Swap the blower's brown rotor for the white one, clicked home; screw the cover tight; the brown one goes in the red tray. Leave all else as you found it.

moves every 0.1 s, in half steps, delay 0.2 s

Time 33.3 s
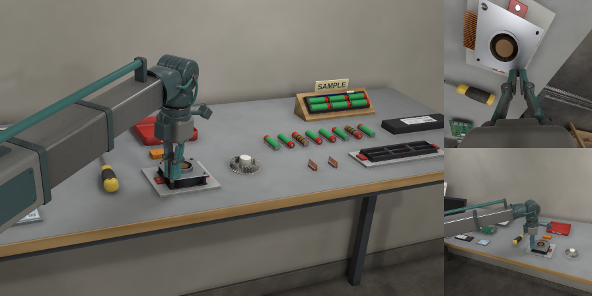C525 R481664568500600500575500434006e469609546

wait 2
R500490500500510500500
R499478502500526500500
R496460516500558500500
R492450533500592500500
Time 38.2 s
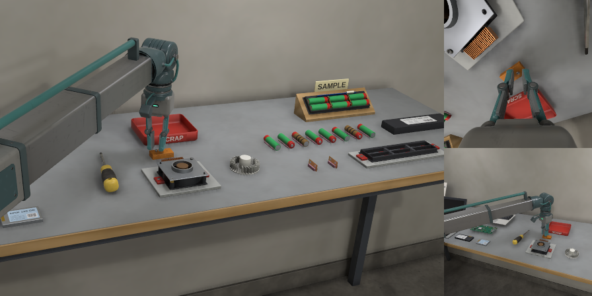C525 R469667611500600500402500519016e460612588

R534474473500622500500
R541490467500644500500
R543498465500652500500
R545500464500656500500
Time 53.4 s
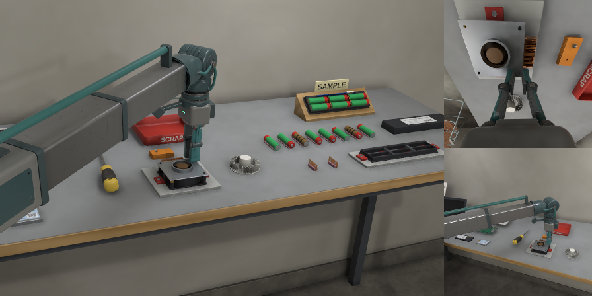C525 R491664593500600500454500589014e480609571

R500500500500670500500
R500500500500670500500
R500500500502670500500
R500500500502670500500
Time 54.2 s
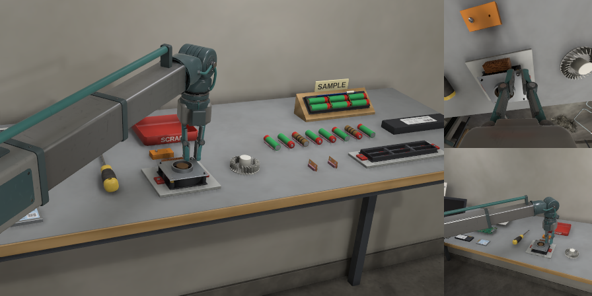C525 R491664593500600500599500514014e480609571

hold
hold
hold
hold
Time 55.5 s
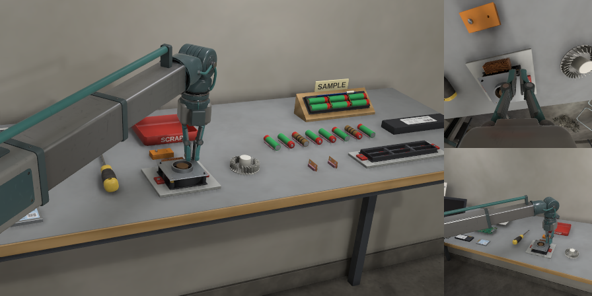C525 R491664593500600500597500523006e480609571

R500500500500330500500
R500500500498330500500
R500500500500330500500
R500500500500330500500
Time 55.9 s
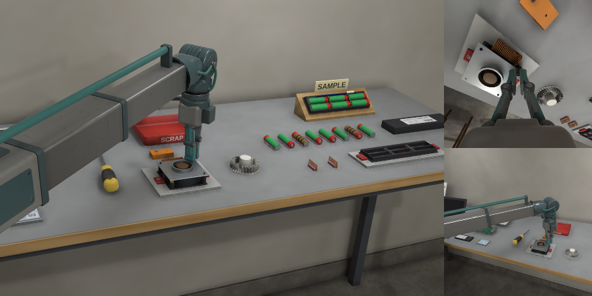C525 R491664593500600500533500595006e480609571

R500500500500330500500
R500500500500330500500
R500500500500330498500
R500500500500330500500
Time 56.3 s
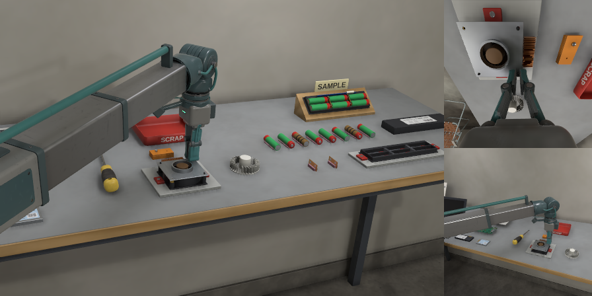C525 R491664593500600500456500590006e480609571

R500500500500330500500
R500500500500330500500
R500500500500330500500
R500500498500330500500
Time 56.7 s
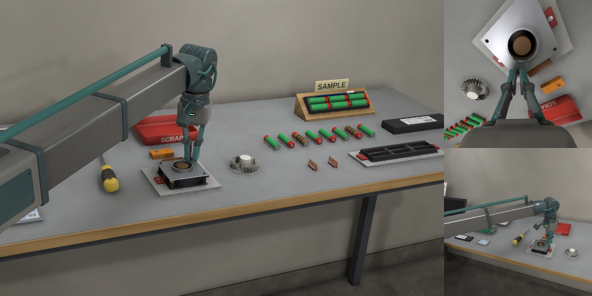C525 R491664593500600500401500511006e480609571

R500500500500330500500
R500500500500330500500
R500500500500330500500
R500500500500330500500
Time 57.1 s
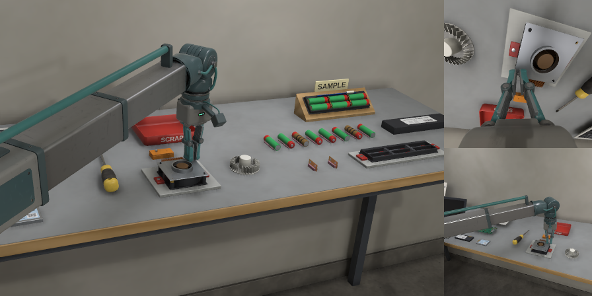C525 R491664593500600500422500437006e480609571

R500500500500330500500
R500500500500330500500
R500500500500338500500
R500500500500378500500
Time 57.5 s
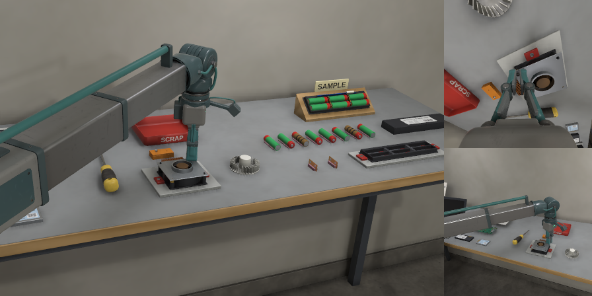C525 R491664593500600500512500401006e480609571

hold
hold
hold
hold
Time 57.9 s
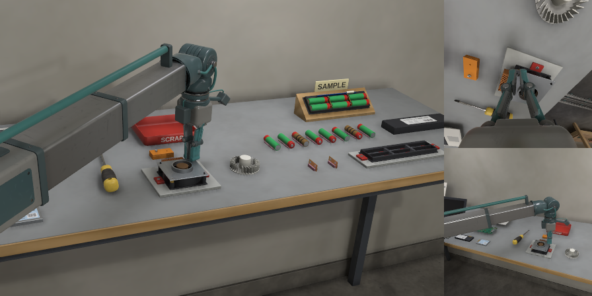C525 R491664593500600500574500433006e480609572

hold
R500500500500502500510
R500500500500512500508
R500500500500554500500
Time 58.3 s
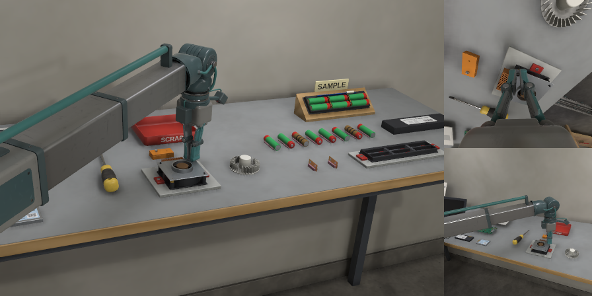C525 R491664593500600500577500436006e480609571

R500500500500602500500
R500500500500642500500
R500500500500660500500
R500500500500666500500
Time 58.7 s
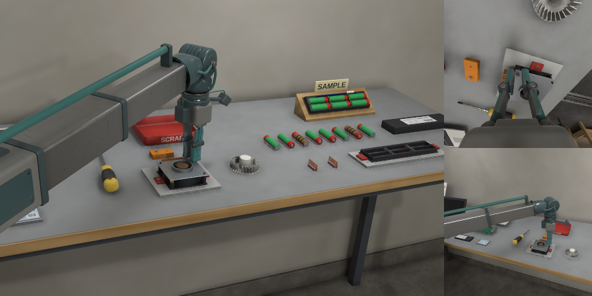C525 R491664593500600500562500421014e480609571

R500500500500668500500
R500500500500670500500
R500500500500670500500
R500500500500670500500
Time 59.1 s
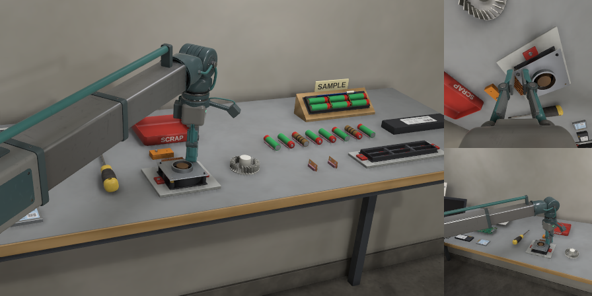C525 R491664593500600500481500402014e480609571

R500500500500670500500
R500500500500670500500
R500500500500670500500
R500500500500670500500
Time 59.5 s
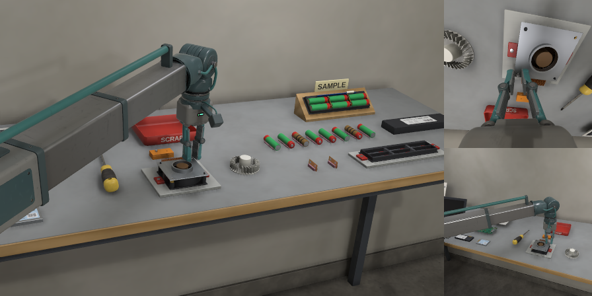C525 R491664593500600500412500453014e480609571

R500500500500670500500
R500500500500670500500
R500500500500670500500
R500500500500670500500
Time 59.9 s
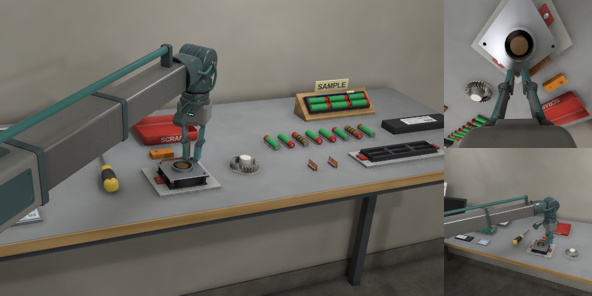C525 R491664593500600500408500540014e480609571

R500500500500670500500
R500500500500670500500
R500500500500670500500
R500500500500670500500
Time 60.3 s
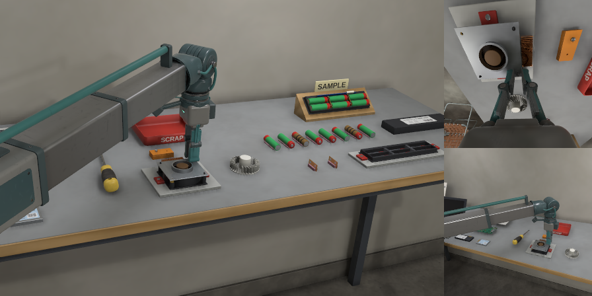C525 R491664593500600500474500597014e480609571

R500500500500670500500
R500500500500670500500
R500500500500670500500
R500500500500670500500
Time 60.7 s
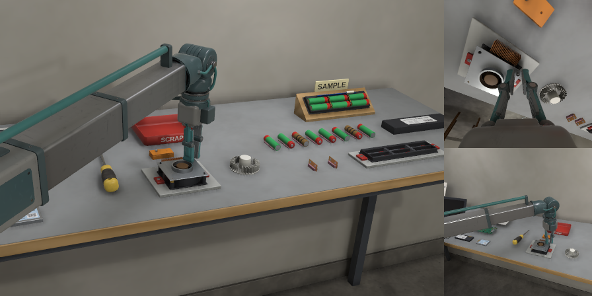C525 R491664593500600500560500580014e480609571

R500500500500662500500
R500500500500622500500
hold
hold
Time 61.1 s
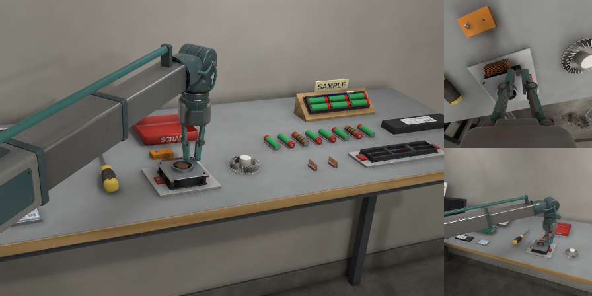C525 R491664593500600500600500504014e480609571

hold
hold
hold
R500500500500498500486
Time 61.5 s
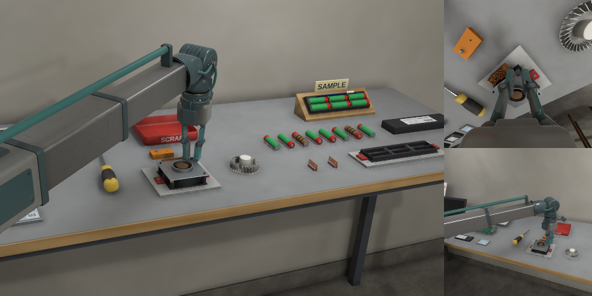C525 R491664593500600500596500473014e480609571

R500500500500486500500
R500500500500446500500
R500500500500398500500
R500500500500360500500
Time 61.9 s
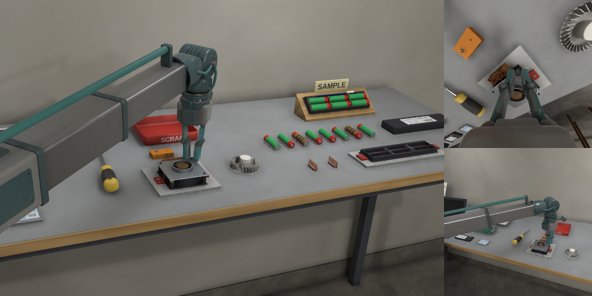C525 R491664593500600500597500476009e480609571

R500500500500340500500
R500500500500334500500
R500500500500330500500
R500500500500330500500
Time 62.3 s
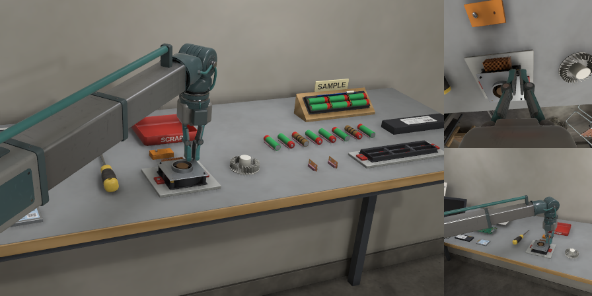C525 R491664593500600500590500544006e480609571

R500500500500330500500
R500500500500330500500
R500500500500330500500
R500500500500330500500
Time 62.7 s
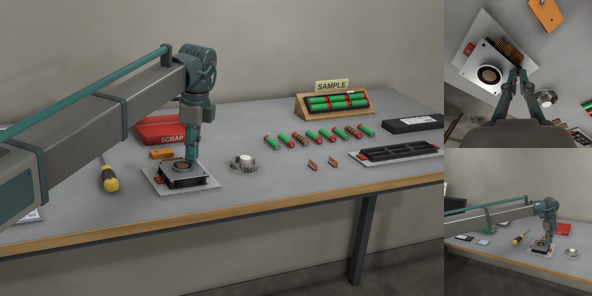C525 R491664593500600500533500594006e480609571

R500500500498330500500
R500500500498330500500
R500500500498330500500
R500500500500330500500
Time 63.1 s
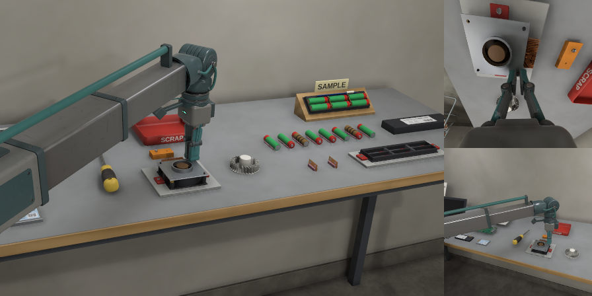C525 R491664593500600500437500578006e480609571

R500500498500330500500
R500500498500330500500
R500500498500330500500
R500500500500330500500
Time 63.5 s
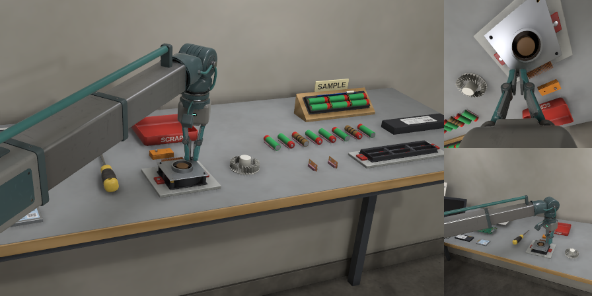C525 R491664593500600500401500511006e480609571

R500500500500330500500
R500500500500330500500
R500500500500330500500
R500500500500330500500
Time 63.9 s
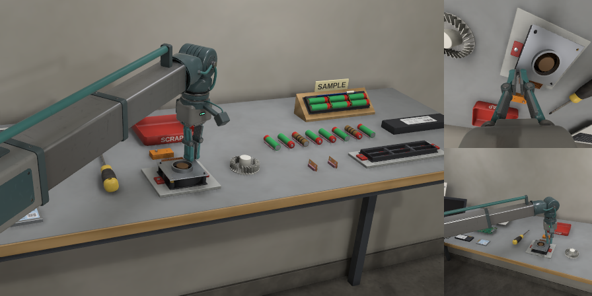C525 R491664593500600500438500422006e480609571

R500500500500330500500
R500500500500330500500
R500500500500338500500
R500500500500378500500
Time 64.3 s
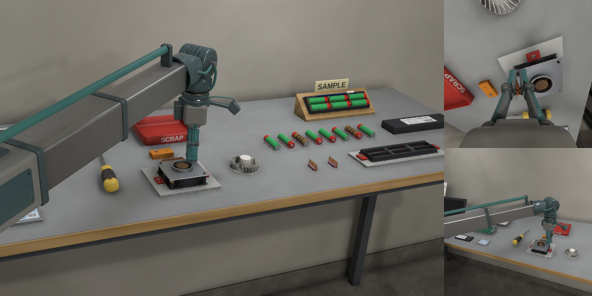C525 R491664593500600500523500403006e480609571

hold
R500500500500468500500
hold
hold
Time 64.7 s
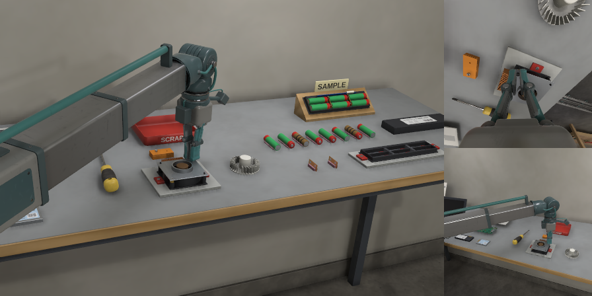C525 R491664593500600500575500434006e480609571

hold
R500500500500504500510
R500500500500514500508
R500500500500556500500
R500500500500602500500
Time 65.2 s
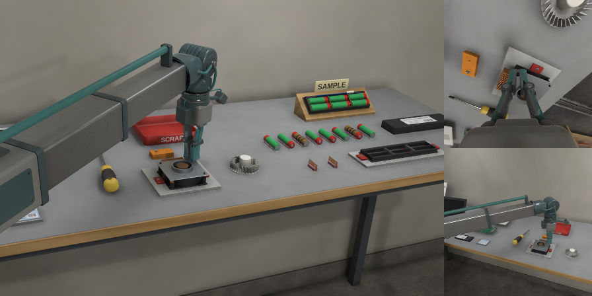C525 R491664593500600500577500436006e480609571

R500500500500640500500
R500500500500658500500
R500500500500664500500
R500500500500666500500
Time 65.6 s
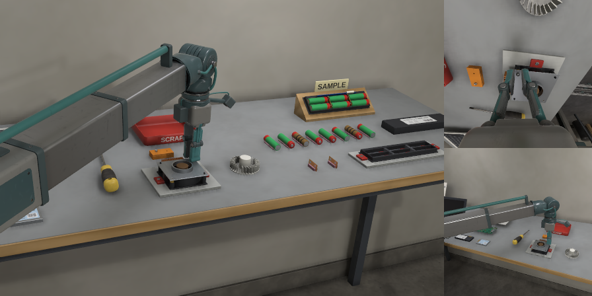C525 R491664593500600500545500411014e480609571

R500500500500668500500
R500500500500668500500
R500500500500670500500
R500500500500670500500
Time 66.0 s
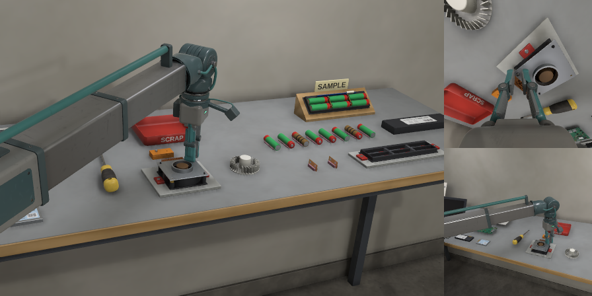C525 R491664593500600500461500408014e480609571

R500500500500670500500
R500500500500668500500
R500500500500668500500
R500500500500660500500
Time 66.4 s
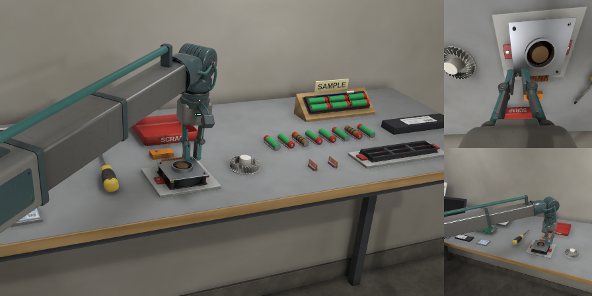C525 R491664593500600500404500473014e480609571

R500500500500620500500
hold
hold
R500500500500510500500
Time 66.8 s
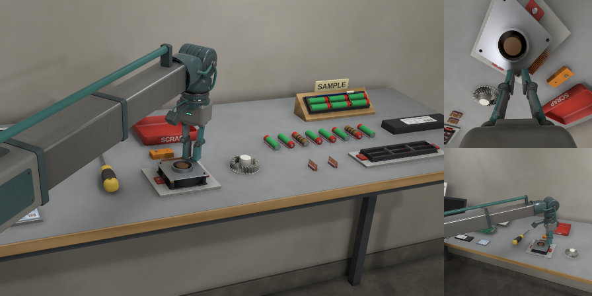C525 R491664593500600500416500554014e480609571

hold
hold
hold
R500500500500498500486
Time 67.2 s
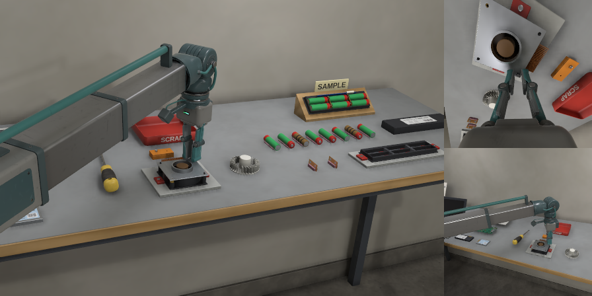C525 R491664593500600500423500564014e480609571

R500500500500486500500
R500500500500444500500
R500500500500398500500
R500500500500360500500
R500500500500342500500
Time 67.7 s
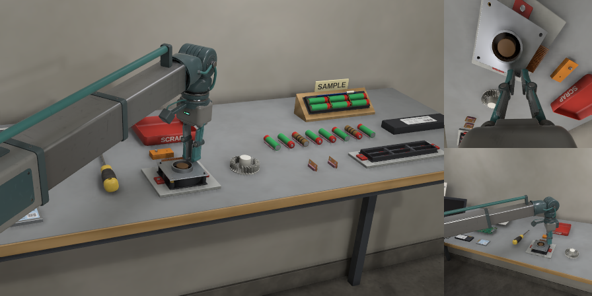C525 R491664593500600500419500559009e480609571

R500500500500336500500
R500500500500332500500
R500500500500332500500
R500500500500332500500
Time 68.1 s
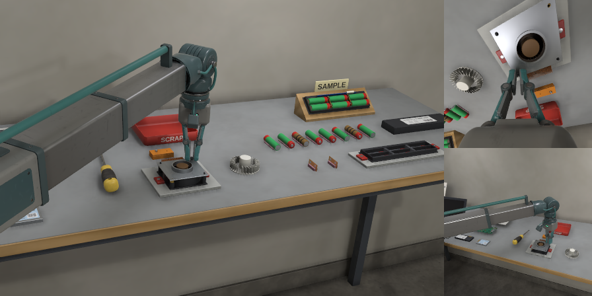C525 R491664593500600500401500486006e480609571

R500500500500332500500
R500500500500332500500
R500500500500330500500
R500500500500330500500
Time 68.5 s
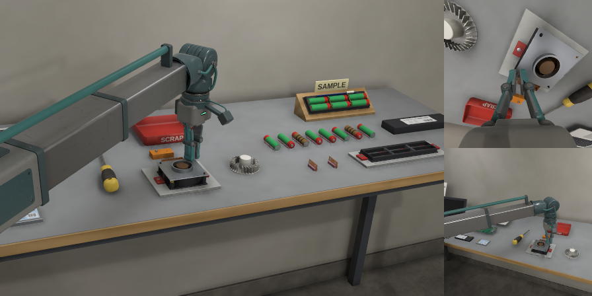C525 R491664593500600500439500421006e480609571

R500500500500330500500
R500498500500340500500
R500496498500380500500
R500494498
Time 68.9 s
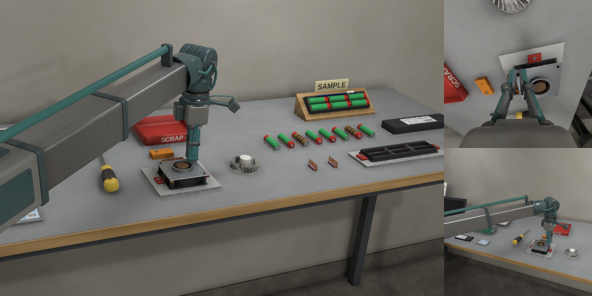C525 R491664593500600500534500406006e480609571

hold
hold
hold
hold
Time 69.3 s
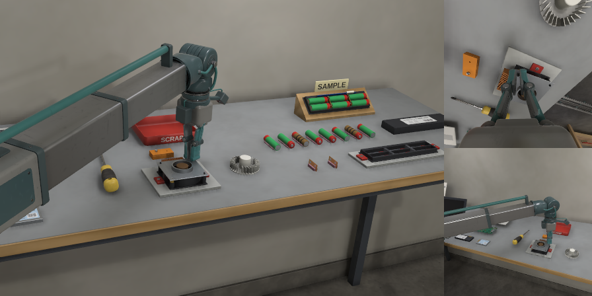C525 R491664593500600500576500435006e480609571

hold
R500494498500502500510
R500496498500514500508
R500496498500556500500
R500498500500602500500
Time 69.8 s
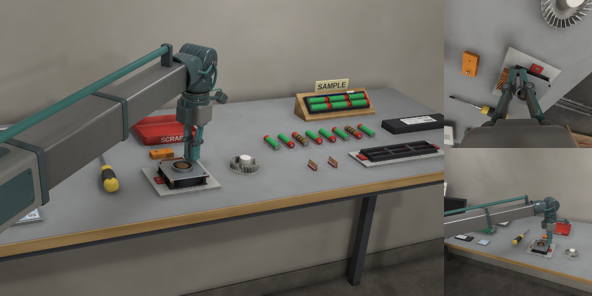C525 R491664593500600500577500436006e480609571

R500502502500640500500
R500502502500658500500
R500502500500666500500
R500502500500670500500
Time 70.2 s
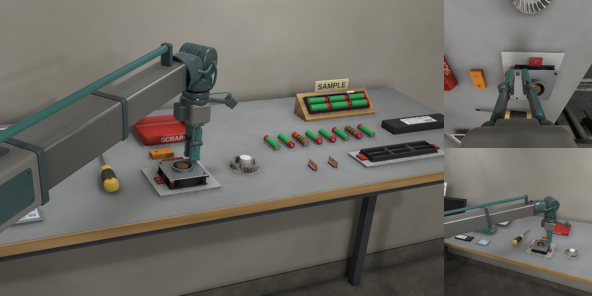C525 R491664593500600500545500411014e480608571

R500502500500670500500
R500500500500670500500
R500502500500670500500
R500502500500662500500
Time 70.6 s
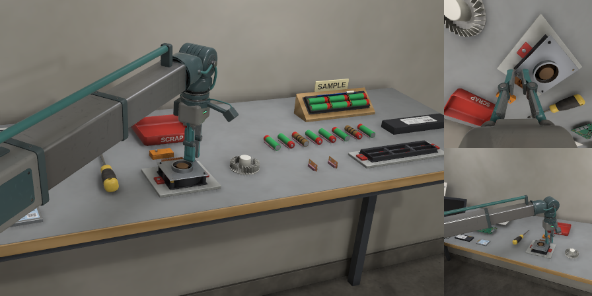C525 R491664593500600500450500413014e480609571

R500502500500620500500
hold
R500500500500530500500
hold
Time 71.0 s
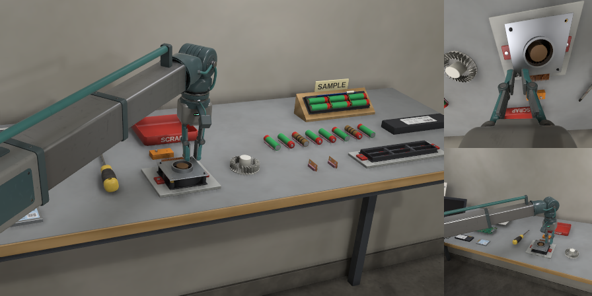C525 R491664593500600500403500474014e480609571

hold
hold
R500500500500498500486
R500500500500486500500
R500500500500444500500
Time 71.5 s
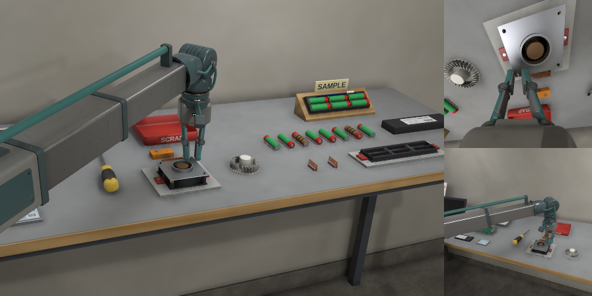C525 R491664593500600500402500482014e480609571

R500500500500398500500
R500500500500360500500
R500500500500342500500
R500500500500334500500
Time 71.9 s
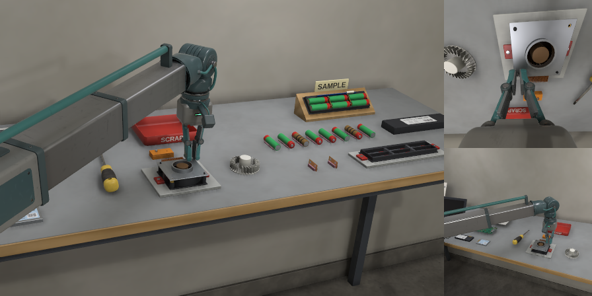C525 R491664593500600500412500453007e480609571

R500500500500332500500
R500500500500330500500
R500500500500330500500
R500498500500330500500
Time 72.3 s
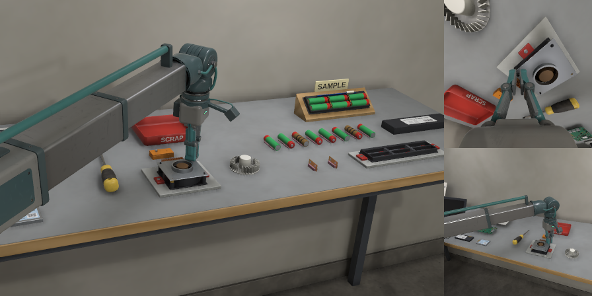C525 R491664593500600500479500402006e480609571

R500498500500338500500
R500496500500380500500
R500494500
R500494500500470500500
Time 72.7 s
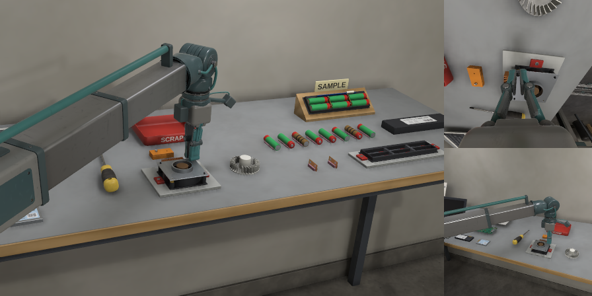C525 R491664593500600500562500421006e480609571

hold
hold
R500500500
hold
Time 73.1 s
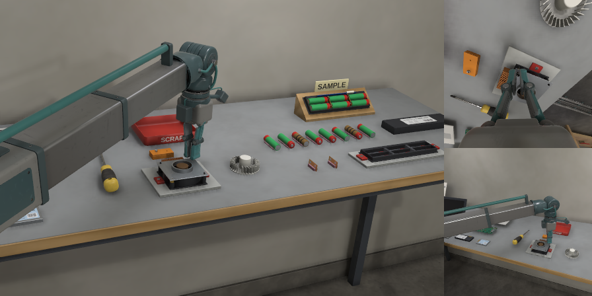C525 R491663593500600500577500436006e480608571

hold
R500488500
R497474503
R481458523500496500500
R463452548500492500500
R436462584500488500500
R419482607500484500500
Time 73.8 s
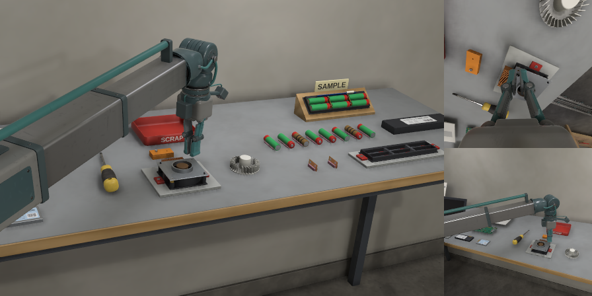C525 R491660594500600500577500436006e480606572

R422520602500486500500
R436552582500488500500
R461564549
R482558525
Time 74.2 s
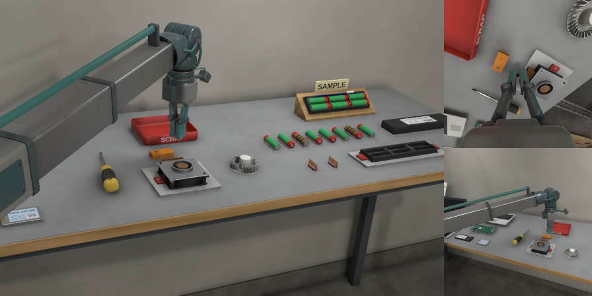C525 R480656608500600500581500442006e471602585

R492538510
hold
hold
hold
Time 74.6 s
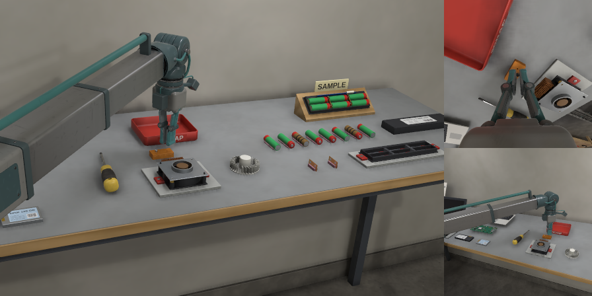C525 R476665614500600500583500444006e466610591

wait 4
R500502500
R502504501
R502508501
R502512501
R500514500
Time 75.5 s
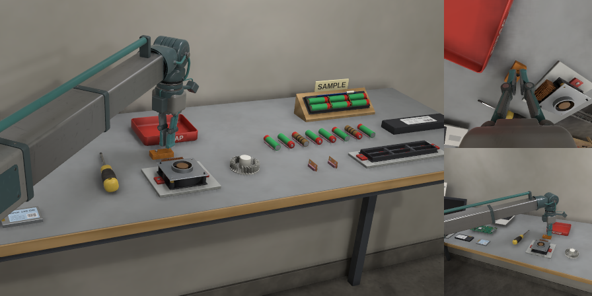C525 R476666614500600500583500444006e466611591

R500514500
hold
hold
R500500500
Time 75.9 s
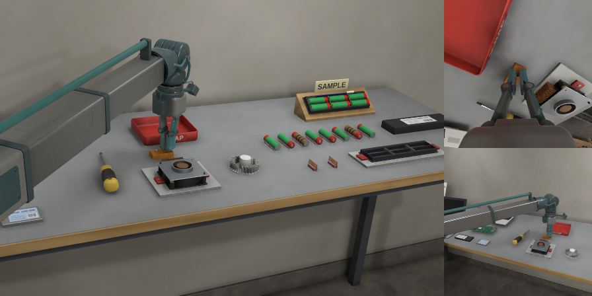C525 R476668614500600500583500444006e467613591

R500496500
R500490500
R500484500
hold
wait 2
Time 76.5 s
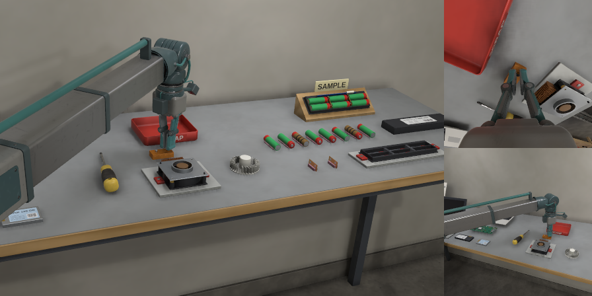C525 R476667614500600500583500444006e467612591

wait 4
R500502500
R498504500
R498508500
R498512500
R500514500
